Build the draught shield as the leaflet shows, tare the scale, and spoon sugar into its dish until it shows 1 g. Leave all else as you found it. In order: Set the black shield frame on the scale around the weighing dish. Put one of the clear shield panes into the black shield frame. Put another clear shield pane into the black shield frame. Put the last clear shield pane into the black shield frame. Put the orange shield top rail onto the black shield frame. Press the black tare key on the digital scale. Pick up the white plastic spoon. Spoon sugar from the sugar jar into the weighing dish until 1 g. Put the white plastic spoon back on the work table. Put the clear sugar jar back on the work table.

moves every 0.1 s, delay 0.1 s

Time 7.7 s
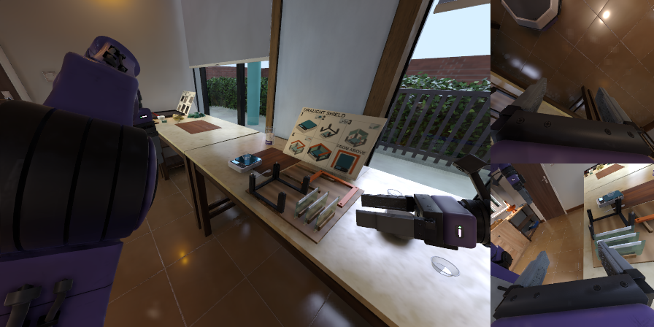C528 R558560314424533556564523574094e628568209 L430549347500600500408500540094e467517276 E523528

hold
E490505
E465519
E432537
E403554
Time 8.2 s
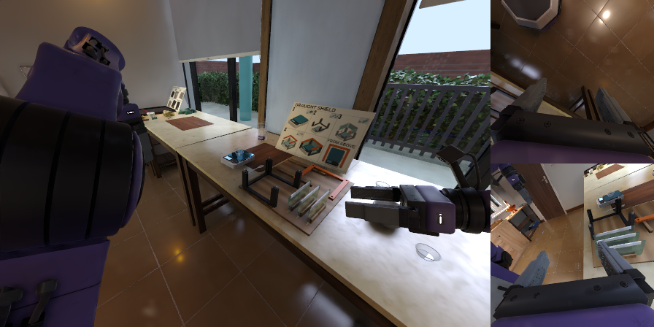C530 R551559319420533550558523578094e629567219 L421548342500600500405500532094e463516273 E519530

E387562
E389561
E409549
E443531
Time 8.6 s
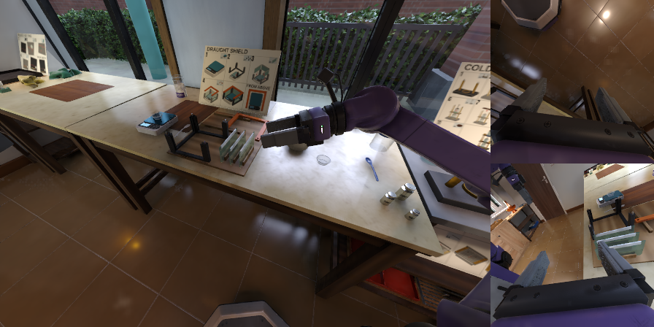C545 R504554335406533509517523596094e618561280 L378543298500600500401500487094e446510255 E492544

hold
hold
hold
hold
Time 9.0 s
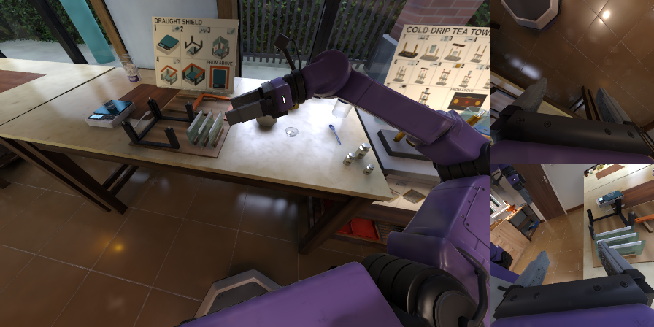C549 R489552335406533495503523597094e610560298 L369541281500600500404500473094e443509248 E484549

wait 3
R500497500 L500497500
R500492500e500492500 L500492500e500492500
R500485500e500485500 L500486500e500485500
R500479500e500478500 L500479500e501478500
R500474500e500475500 L500474499e499475500
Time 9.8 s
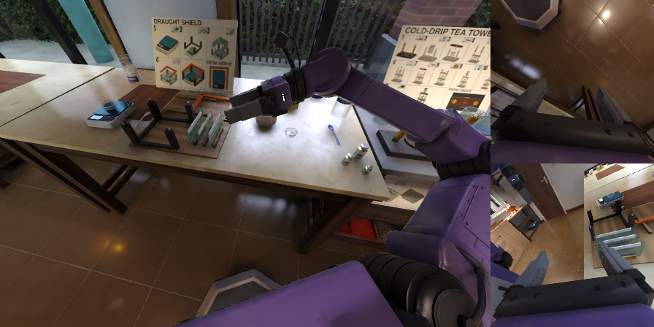C549 R489552335406533495503523597094e610560298 L369541281500600500404500473094e443509248 E484549

R500469500e499472501 L500468500e498473498
R500469500e499472500 L500469500e498473499
R500470499e499473500 L500471500e498473499
R500474499e500474500 L500475500e500474500
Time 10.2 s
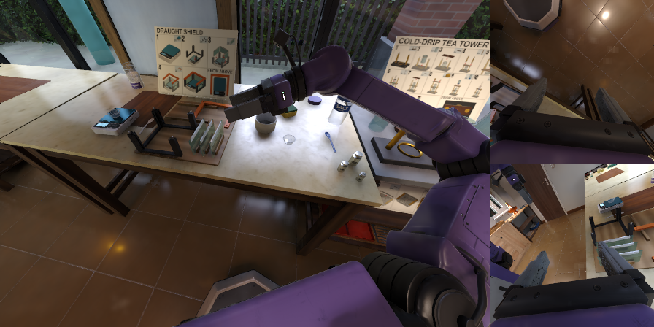C549 R489550335406533495503523597094e609559298 L369539281500600500404500473094e442508248 E484549

R500475500e500475500 L500475500e500474500
R500475500e500474500 L500474500e500474500
R500473500e500474500 L500473499e500474500
R500474500e500474500 L500474499e500474500
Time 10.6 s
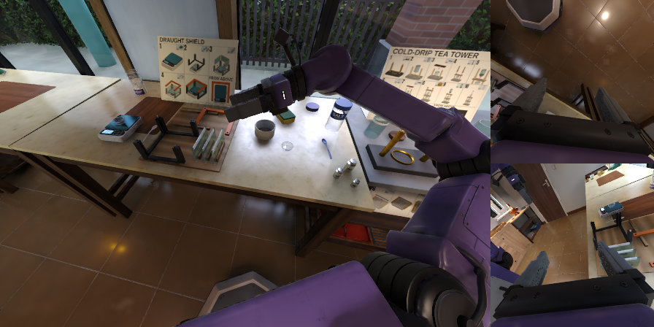C549 R489550335406533495503523597094e609559298 L369539281500600500404500473094e442508248 E484549

R500474500e500474500 L500474500e500474500
R500475500e500474500 L500474500e500474500
R500474500e500474500 L500474500e500474500
R500474500e500474500 L500475500e500474500
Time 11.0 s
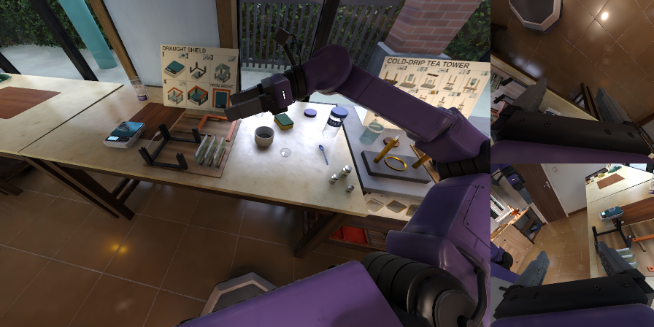C549 R489550335406533495503523597094e609559298 L369539281500600500404500473094e442508248 E484549

R500475500e500475500 L500475500e500474501
R500474500e500474500 L500474500e500474500
R500475500e500474500 L500474500e500474500
R500474500e500474500 L500474500e500474500
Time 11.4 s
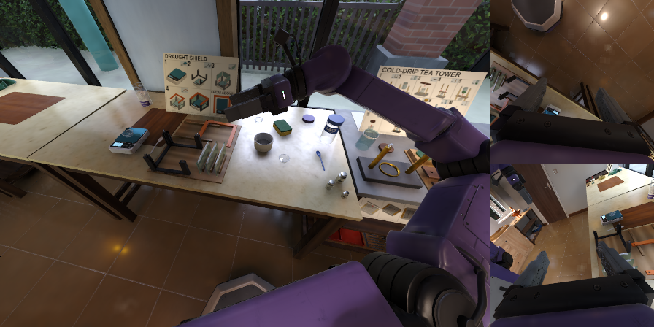C549 R489550335406533495503523597094e609559298 L369539281500600500404500473094e442508248 E484549

R500475499e500475500 L500475500e500474501
R500478499e501476499 L500479500e502475502
R500483500e501479499 L500484500e503479503
R500490500 L500490500e502486502
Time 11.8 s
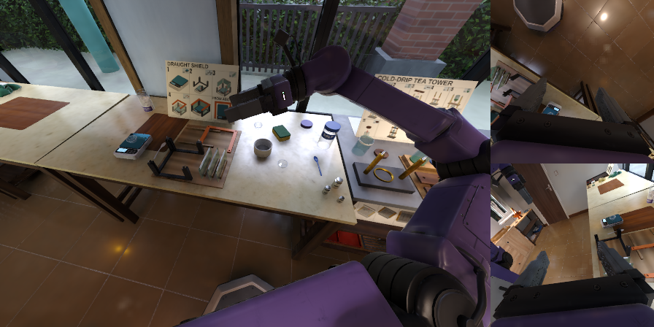C549 R489551335406533495503523597094e610560298 L369540281500600500404500473094e442509248 E484549

L500495500
hold
hold
hold
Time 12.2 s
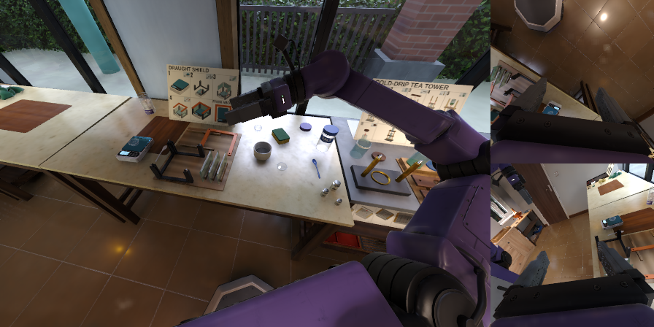C549 R489552335406533495503523597094e610560298 L369541281500600500404500473094e443509248 E484549

R500499500 B501500505
B503500514
B505500524
L498501500 B506500532
R498500500 B508500541
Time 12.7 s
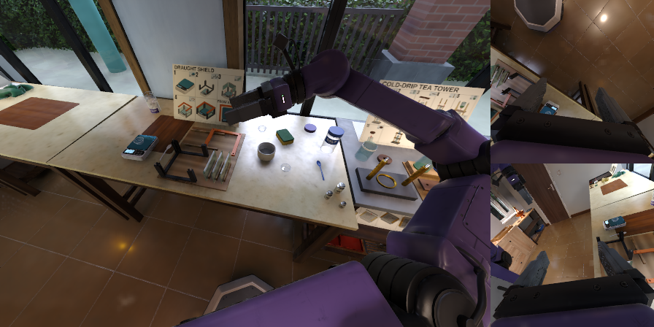C549 R489552335406533495503523597094e609560298 L369541281500600500404500473094e443509248 E484549

L499500498 B510500549
B511501556
B512501562
R498500500 B514501567
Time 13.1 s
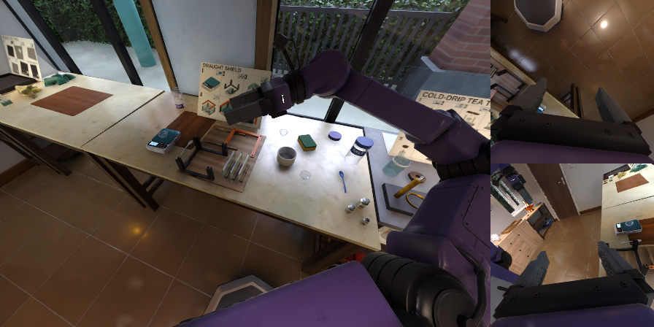C549 R489552335406533495503523597094e609560298 L369541280500600500404500473094e443509248 E484549

L499500499 B515501572
B515501576
B516501579
B517501581
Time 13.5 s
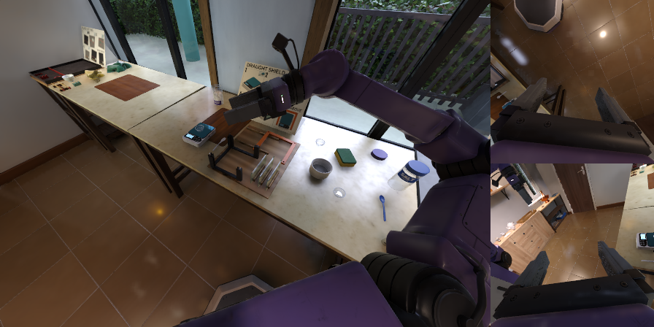C549 R488552335406533495503523597094e609560298 L369541280500600500404500473094e443509248 E484549

B517501582
B516501581
B516501580
B516501578
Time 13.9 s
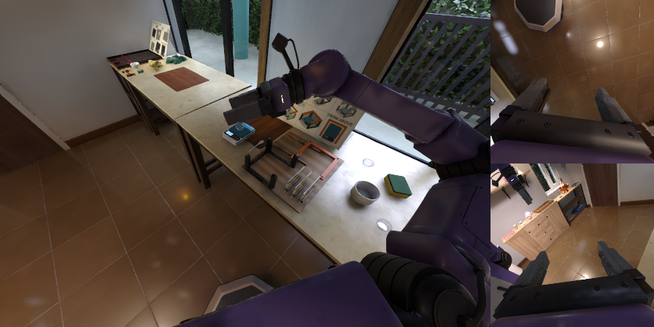C549 R488552335406533495503523597094e610560298 L369541280500600500404500473094e443509248 E484549

B515501574
B514501569
B513501564
B512501558
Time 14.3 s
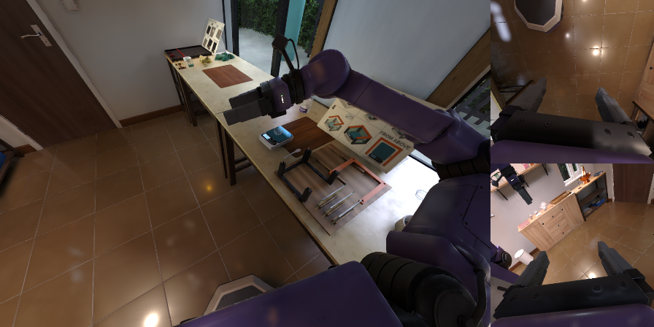C549 R488552335406533495503523597094e610560298 L369541280500600500404500473094e443509248 E484549

B510501551
B509501543
L501499500 B507501535
R502499500 B505501526
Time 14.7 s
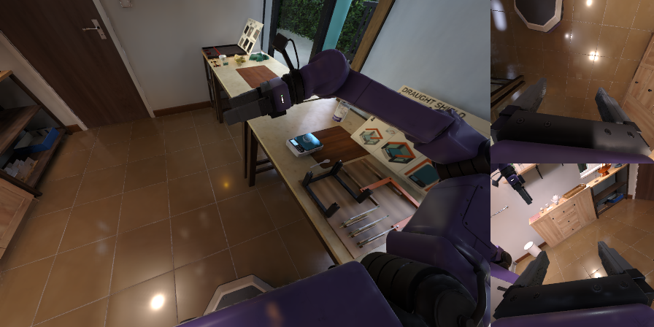C549 R488552335406533495503523597094e610560298 L369541280500600500404500473094e443509248 E484549

L501499501 B504501517
L501499501 B502500508
L501500501 B503500502
R501500500 B509500498
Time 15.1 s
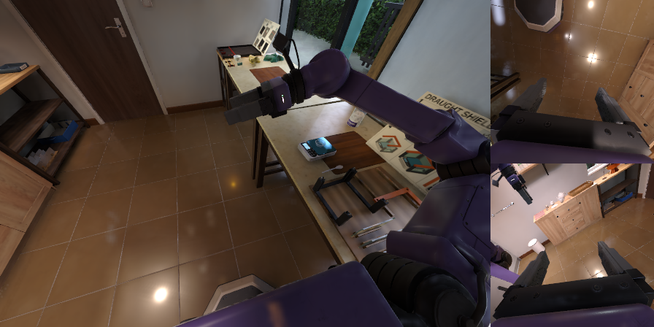C549 R489552335406533495503523597094e610560298 L369541281500600500404500473094e443509248 E484549

B519500495
B528500492
R499502504 B536500489
B543500487
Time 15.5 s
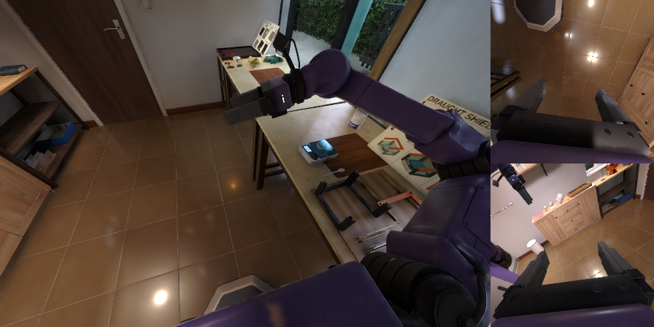C549 R489552335406533495503523597094e610560299 L369541281500600500404500473094e443509249 E484549

B550500486
B556499485
B562499484
B566499485
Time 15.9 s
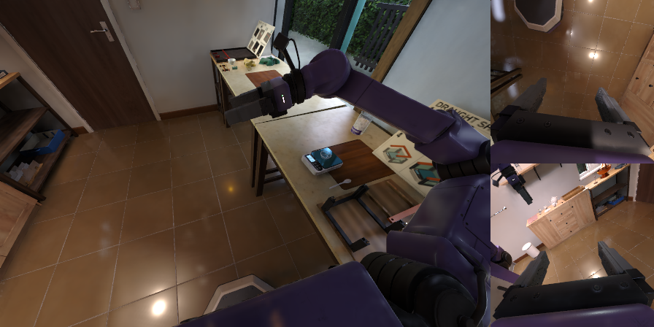C549 R489552335406533495503523597094e610560299 L369541281500600500404500473094e443509249 E484549

B568499485
B569499484
B570499484
B569499484
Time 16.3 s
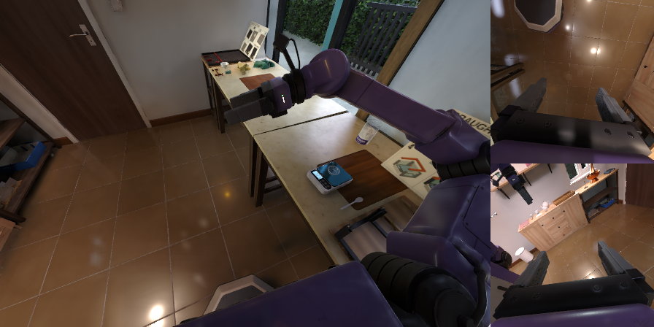C549 R489552335406533495503523597094e610560298 L369541281500600500404500473094e443509248 E484549

B567499484
B564499485
B559499486
B554499488
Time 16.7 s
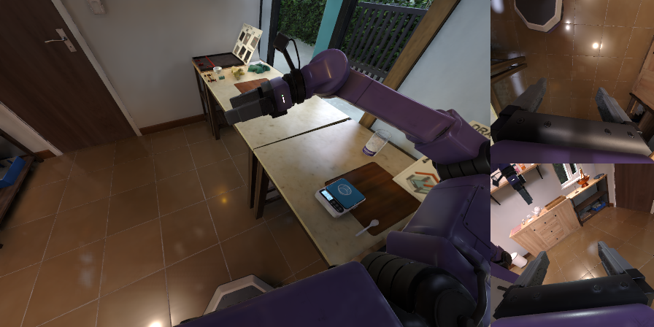C549 R489552335406533495503523597094e610560297 L369541281500600500404500473094e443509248 E484549

B548499490
B541500491
B533500493
B524500494
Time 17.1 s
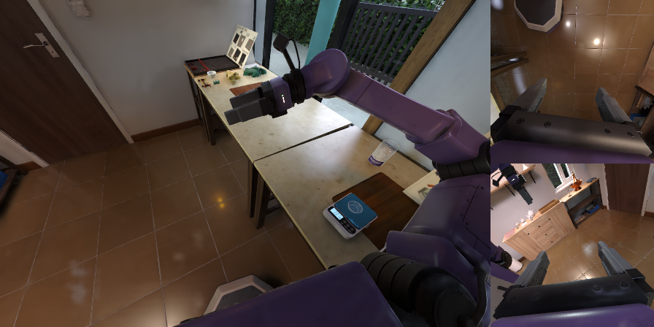C549 R489552335406533495503523597094e610560297 L369541281500600500404500473094e443509248 E484549

B515500496
B507500498
B501500497
B499500492
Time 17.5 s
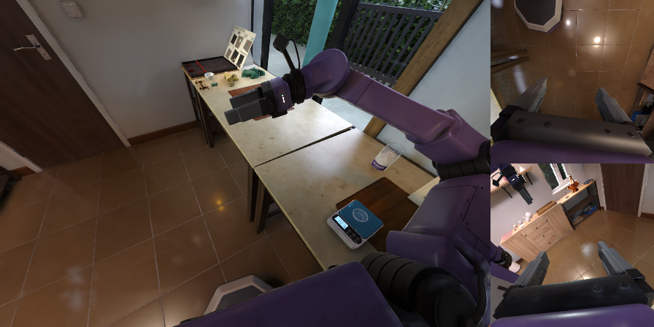C549 R489552335406533495503523597094e610560297 L369541281500600500404500473094e443509248 E484549

B500500484
B500500475
R501501502 L501500503 B500500467
B500500460
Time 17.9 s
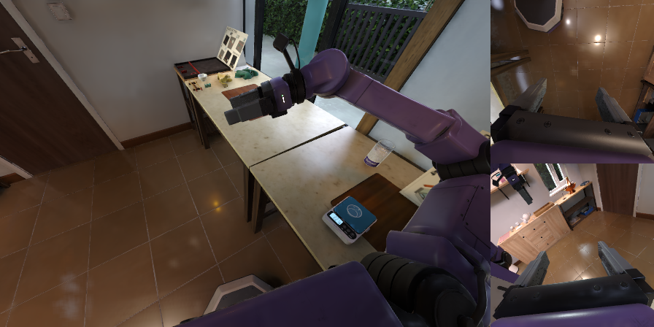C549 R489552335406533495503523597094e610560298 L369541281500600500404500473094e443509248 E484549

B500500454
B500500448
R501500500 B500500442
L501500501 B500500436
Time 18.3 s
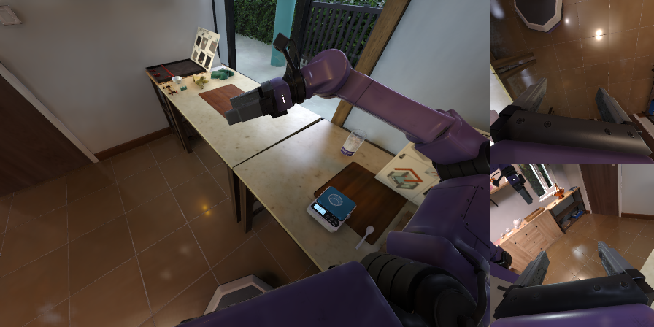C549 R489552335406533495503523597094e610560298 L369541281500600500404500473094e443509248 E484549

B500500431
B500500427
B500500424
B500500421
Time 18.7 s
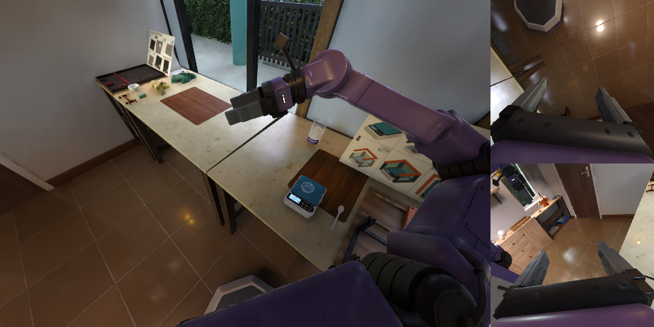C549 R489552335406533495503523597094e610560298 L369541281500600500404500473094e443509248 E484549

B500500419
R501500499 B500500417
B500500416
B500500416
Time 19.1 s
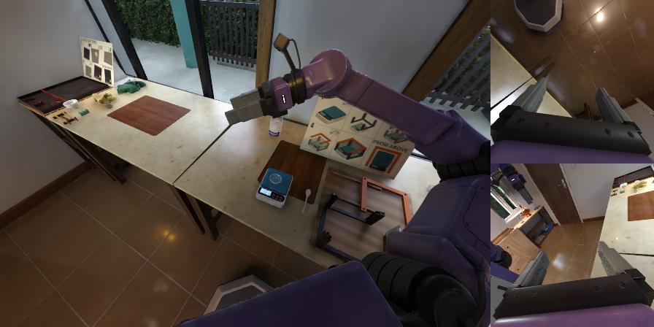C549 R489552335406533495503523597094e610560298 L369541281500600500404500473094e443509248 E484549

R500499500 B500500417
L500500500 B500500418
B500500420
B500500422
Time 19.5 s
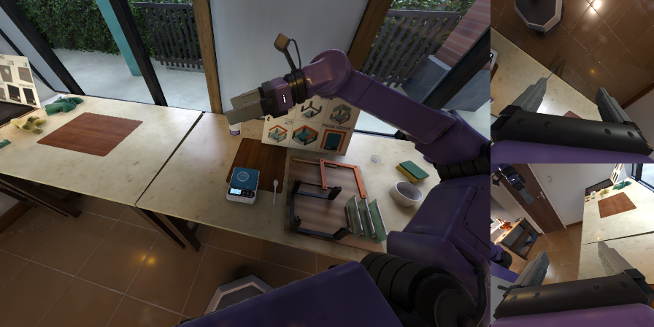C549 R489552335406533495503523597094e610560298 L369541281500600500404500473094e443509248 E484549

B500500426
B500500430
B500500435
B500500440
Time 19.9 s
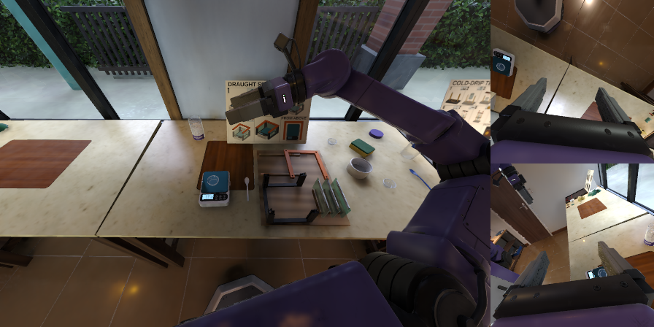C549 R489552335406533495503523597094e610560298 L369541281500600500404500473094e443509248 E484549

L499500499 B501500446
R499500499 B501500452
L499500499 B500500458
B500500465
